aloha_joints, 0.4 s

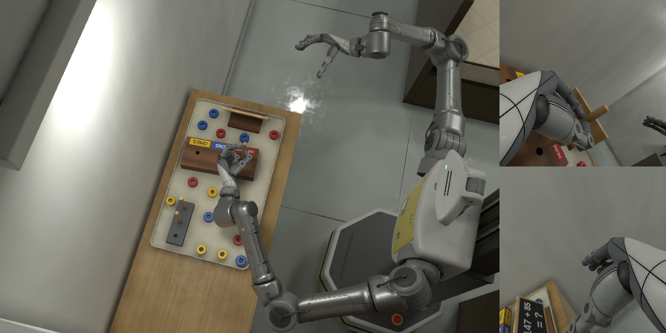R joints 8 84 21 114 -106 58 -93, 580 -397 1012, 55 61 -57, 76 -65 4, 104, tips 9 -10 133, 25 112 135, 6 113 135, -11 113 131. L joints 56 38 -39 94 111 -32 46, 691 -51 922, -37 -93 -7, -93 37 0, 0, tips 18 -42 122, 19 -65 124, 7 -48 73, -11 -45 65. Torso joints 507. Camera 484 616 2517, 10 -36 -93, -95 -32 2
[0.980, 0.655, -0.685, 1.636, 1.941, -0.551, 0.803, 0.00, 0.018, -0.042, 0.122, 0.019, -0.065, 0.124, 0.007, -0.048, 0.073, -0.011, -0.045, 0.065, 0.147, 1.466, 0.368, 1.987, -1.853, 1.015, -1.615, 1.00, 0.009, -0.010, 0.133, 0.025, 0.112, 0.135, 0.006, 0.113, 0.135, -0.011, 0.113, 0.131, 0.507]

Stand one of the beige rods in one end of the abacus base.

[0.991, 0.666, -0.711, 1.626, 1.964, -0.548, 0.820, 0.00, 0.017, -0.045, 0.121, 0.019, -0.062, 0.123, 0.007, -0.048, 0.073, -0.011, -0.045, 0.065, 0.150, 1.468, 0.367, 1.986, -1.850, 1.016, -1.615, 1.00, 0.009, -0.010, 0.133, 0.025, 0.112, 0.135, 0.007, 0.113, 0.135, -0.011, 0.113, 0.131, 0.506]
